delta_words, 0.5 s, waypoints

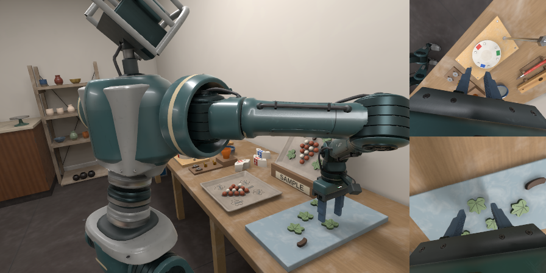R 353 469 657, -1 100 1, -92 0 -39, 58. L -160 306 1369, 1 100 0, 53 -1 85, 30. Base. Camera 528, -2 27 96, 100 8 0

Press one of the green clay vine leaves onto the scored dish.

R right 2 down 23 tipaway 0 close 5 L right 0 B500500500
